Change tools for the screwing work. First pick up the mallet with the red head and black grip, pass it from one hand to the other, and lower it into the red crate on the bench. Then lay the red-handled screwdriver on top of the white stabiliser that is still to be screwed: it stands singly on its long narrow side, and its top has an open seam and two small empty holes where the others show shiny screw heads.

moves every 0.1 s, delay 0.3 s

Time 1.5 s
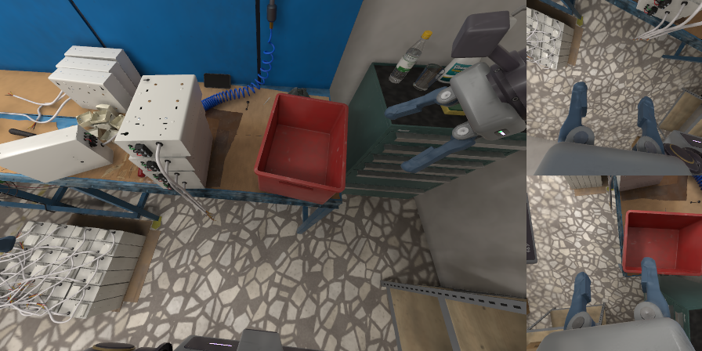C564 R546551288453588509495487599072e578534227 L379579254501599517600499503072e435522223 E505564

hold
E510495
E534484
E569468
E602453
E624443
E629441
E616447
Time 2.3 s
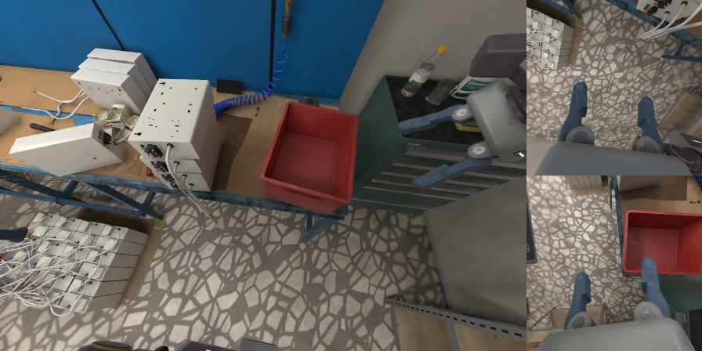C560 R554553278455588517511487599072e576536213 L384580271503599516599499487072e435524231 E514560

E586461
hold
hold
hold
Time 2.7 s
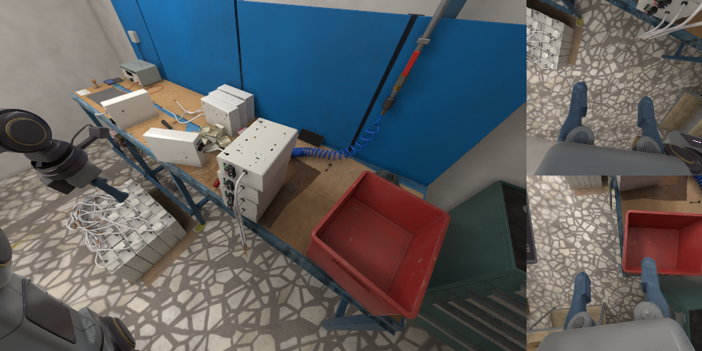C546 R570558241469588536557487581072e557541173 L418585317511599513580499441072e443529258 E543546

hold
hold
hold
hold
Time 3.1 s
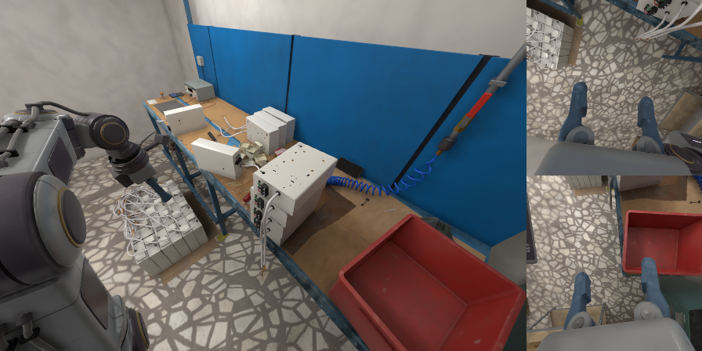C543 R571559231474588540567487573072e550542165 L430586325512599511573499431072e447530263 E550543

B500501499
B499505497
B497512494
B495520491
B493528487
B492535484
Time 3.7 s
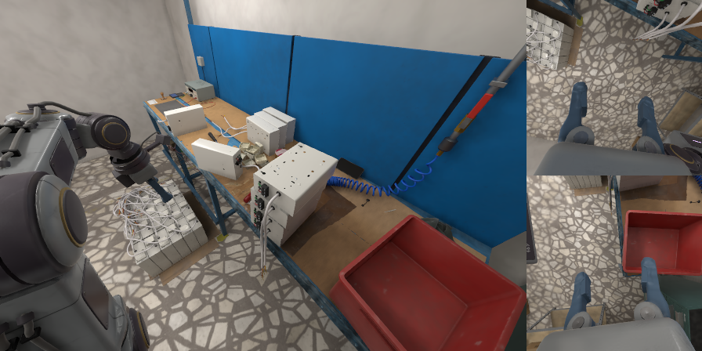C543 R571559231474588540567487573072e550542165 L430587325513599511573499431072e447530263 E550543

B491541480
B489547478
B488552475
B487558472
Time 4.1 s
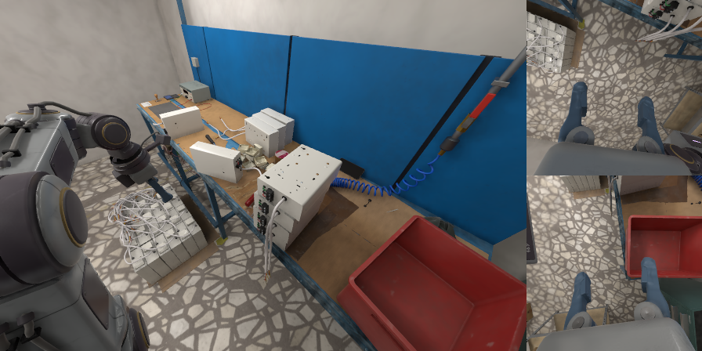C543 R571559231474588540567487573072e550542165 L430586325512599511573499431072e447530263 E550543

B487562470
B486566468
B485569467
B484572466
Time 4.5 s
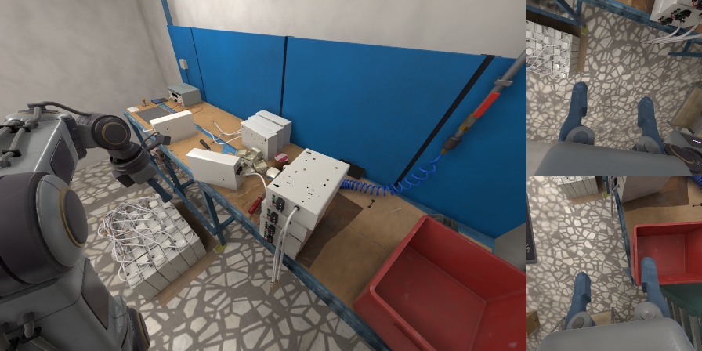C543 R571559231474588540567487573072e550542165 L430586325512599511573499431072e447530263 E550543

B484574465
B484575464
B484576463
B484575464
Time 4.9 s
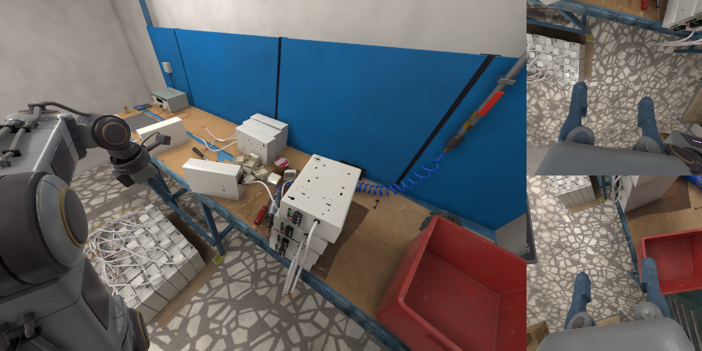C543 R571559231474588540567487573072e550542165 L430586325512599511573499431072e447530263 E550543

B484574464
B485572465
B485570466
B486567468
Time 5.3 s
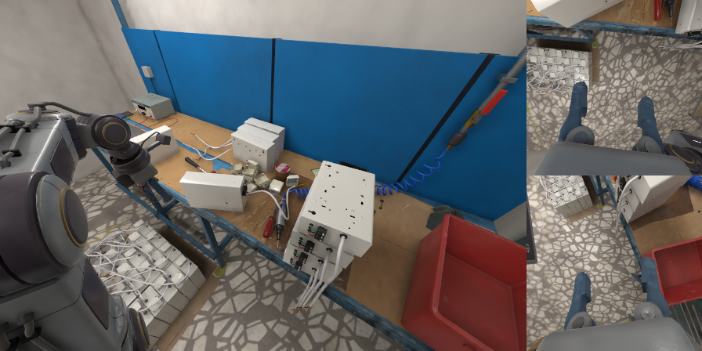C543 R571559231474588540567487573072e550542165 L430586325512599511573499431072e447530263 E550543

B486563470
B487559472
B488554475
B489548477
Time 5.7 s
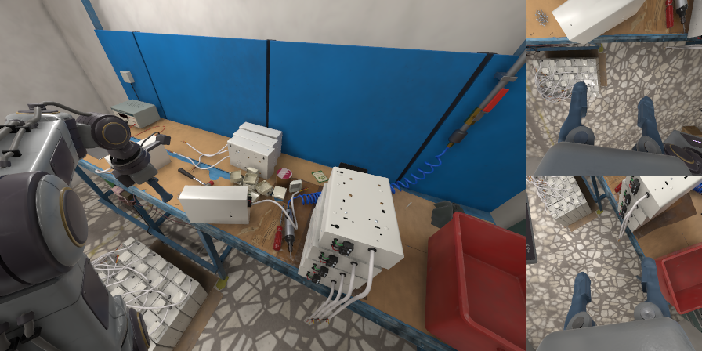C543 R571559231474588540567487573072e554542164 L430586325512599511573499431072e449530261 E550543

B490542480
B492535483
B493529486
B495522489
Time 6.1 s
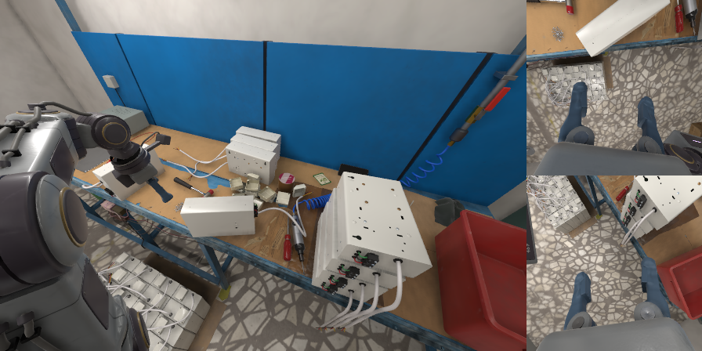C543 R571559231474588540567487573072e553542164 L430586325512599511573499431072e448530262 E550543

B496515493
B498507497
B498503498
B495505496
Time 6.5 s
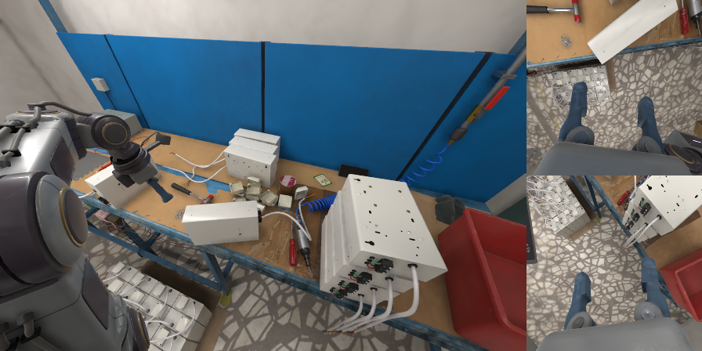C543 R571559231474588540567487573072e550542165 L430586325512599511573499431072e447530263 E550543

B490511493
B484518489
B479523486
B474528482
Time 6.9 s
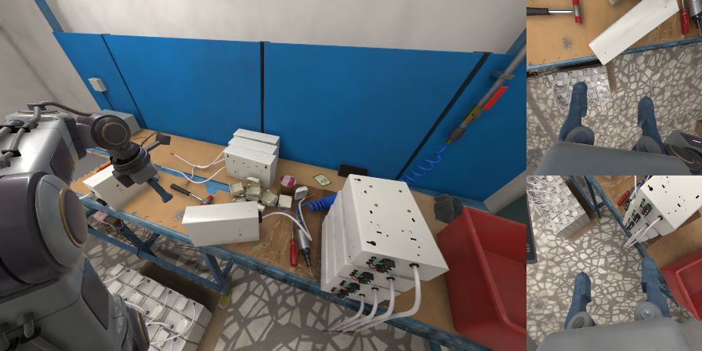C543 R571559231474588540567487573072e550542165 L430586325512599511573499431072e447530263 E550543

B470533479
B466538476
B463542474
B460546471
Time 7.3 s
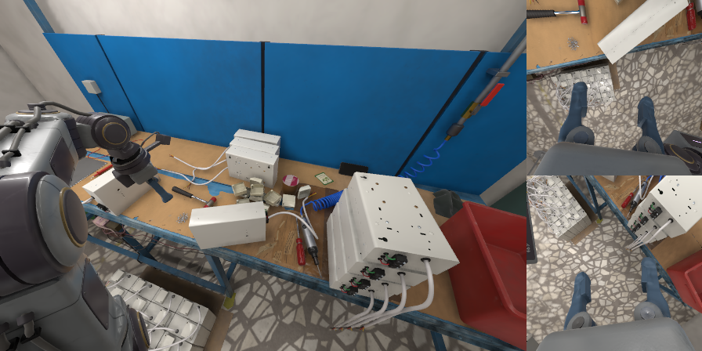C543 R571559231474588540567487573072e550542165 L430586325512599511573499431072e447530263 E550543

B457549469
B454552467
B452554466
B450556465
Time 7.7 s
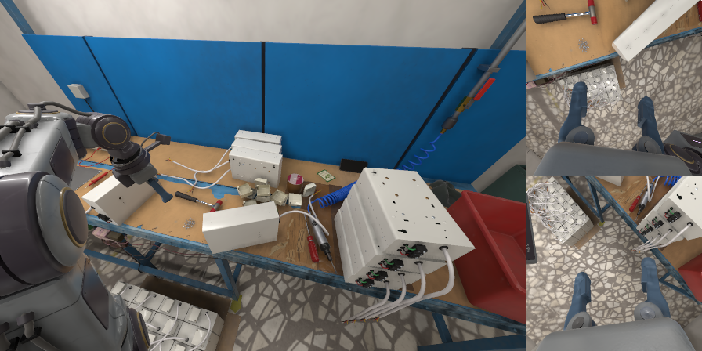C543 R571559231474588540567487573072e550542165 L430586325512599511573499431072e447530263 E550543

B449557464
B449558464
B449558464
B450557464
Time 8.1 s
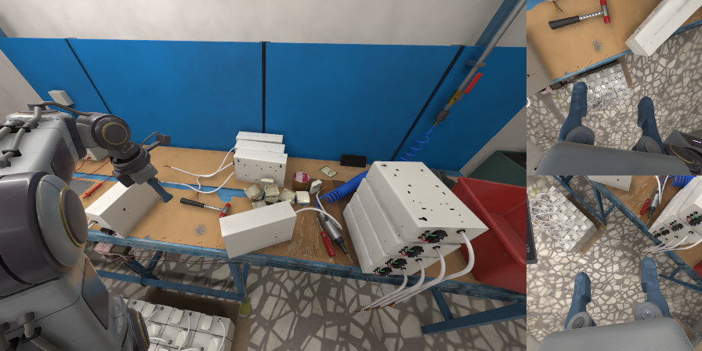C543 R571559231474588540567487573072e555542166 L430586325512599511573499431072e450530263 E550543

B451556465
B452554466
B454552467
B456549469
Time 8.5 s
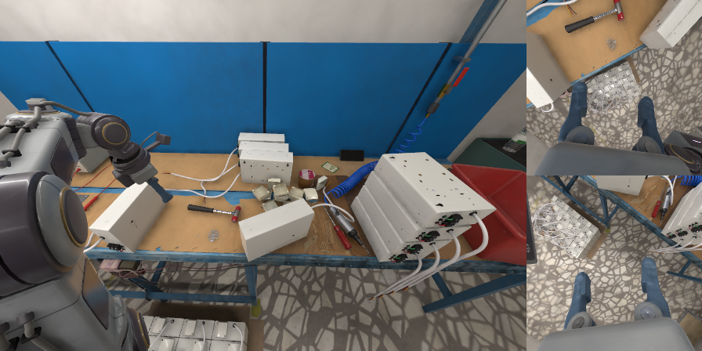C543 R571559231474588540567487573072e550542165 L430586325512599511573499431072e447530263 E550543

B459546471
B463542474
B467537476
B471533479
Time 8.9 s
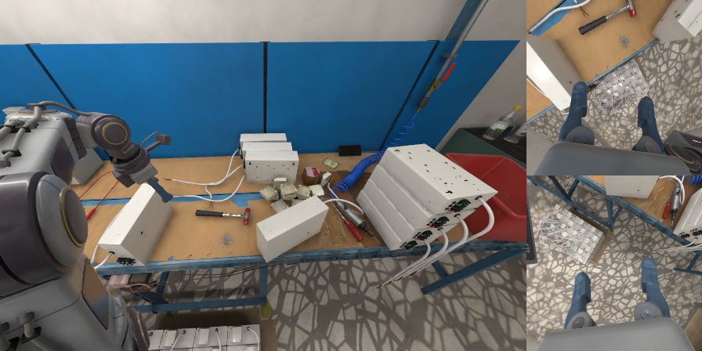C543 R571559231474588540567487573072e550542165 L430586325512599511573499431072e447530263 E550543

B473525482
B476518486
B480511489
B486507492
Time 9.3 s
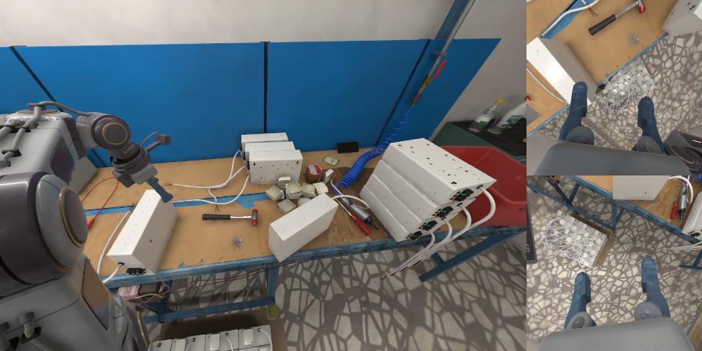C543 R571559231474588540567487573072e551542165 L430586325512599511573499431072e447530263 E550543

B493504496
hold
hold
hold
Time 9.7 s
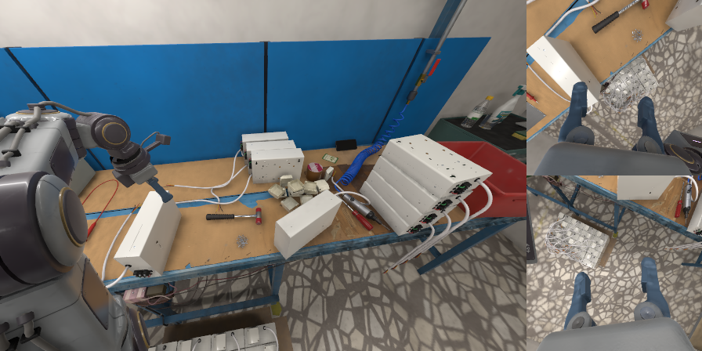C543 R571559231474588540567487573072e550542165 L430586325512599511573499431072e447530263 E550543

hold
hold
R499500503502496497500 L500504504501502499500
R498501506504491494500 L500509509501504497500
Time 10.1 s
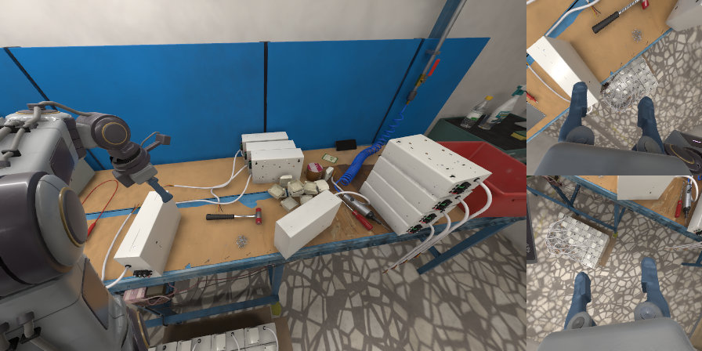C543 R571559231474588540567487573072e550542165 L430586325512599511573499431072e447530263 E550543

R496502511508483490500 L499516517502507494500
R495503515511477486500 L499522523503510492500
R493504519513470482500 L498529530505512490500
R491504523515466478500e489493518 L498533534506514489500
